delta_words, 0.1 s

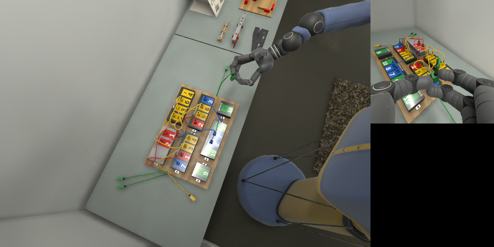R 182 900 523, -81 51 -29, -40 -10 91, 0, tips 0 -11 159, 15 19 164, -15 0 157. Base. Camera 2005, -5 95 32, 100 5 0

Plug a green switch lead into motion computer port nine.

R down 22 near 41 tipaway 3 tipright 4t500515489i500478488m500493495 B500500500
